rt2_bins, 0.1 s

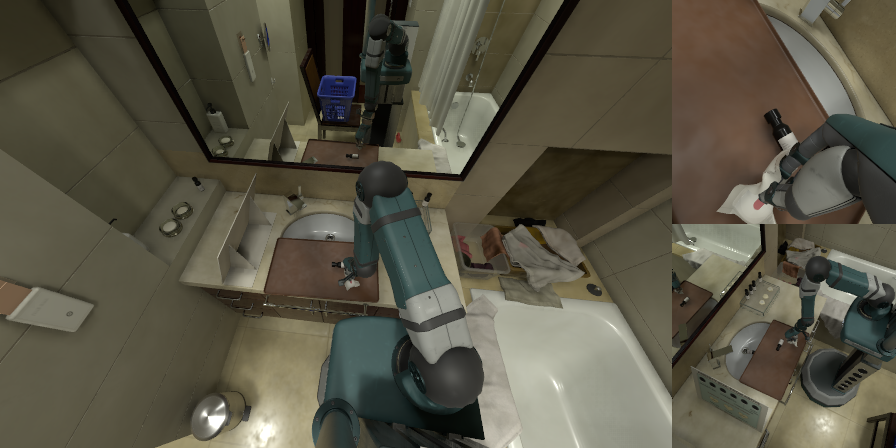R 380 173 846, -21 -10 -97, 87 43 -23, 0, tips 21 40 125, 21 56 127, 5 41 122. Base. Head 8 55. Camera 12 183 1754, 57 8 -82, 14 -99 0

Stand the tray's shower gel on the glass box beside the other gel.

0 128 132 131 128 126 130 255 128 128 128 128 128 128 128 128 128 128 128 128 128 128
